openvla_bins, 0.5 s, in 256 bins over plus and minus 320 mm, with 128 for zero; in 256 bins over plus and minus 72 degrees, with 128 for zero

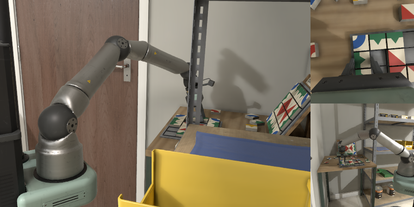R 216 63 1384, 30 94 16, -28 25 -93, 47. Base. Camera 443, 3 -96 -27

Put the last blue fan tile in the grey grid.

128 127 128 128 128 128 144 128 128 128
